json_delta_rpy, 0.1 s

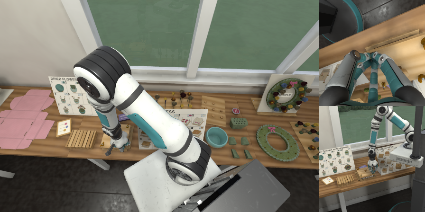R 385 188 77, 0 -1 -100, 95 -33 0, 7, tips 0 -15 146, 9 -6 148, 11 0 145, 4 7 144, -10 0 143. Base. Camera 3 151 942, 49 -30 -82, -52 -86 0

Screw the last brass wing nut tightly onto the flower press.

{"arm": {"position": {"x": 0.1, "y": 0.4, "z": 0.0}, "rotation": {"roll": 0.1, "pitch": -0.1, "yaw": -1.0}, "grip": 0.09}}
